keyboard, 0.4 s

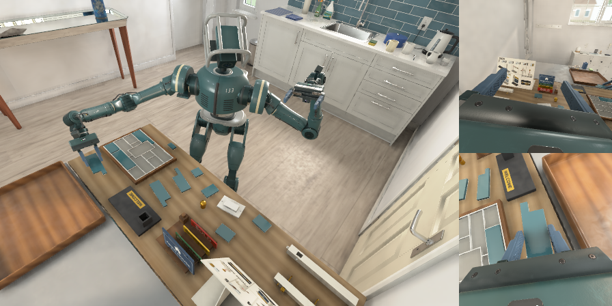R -545 848 743, 43 74 -53, -78 0 -63, 49. L 325 481 794, -52 7 -85, -83 18 52, 110. Base. Camera 936, 7 70 71, 100 -9 0

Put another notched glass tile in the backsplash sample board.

R> x9 B 4 20 -0.7
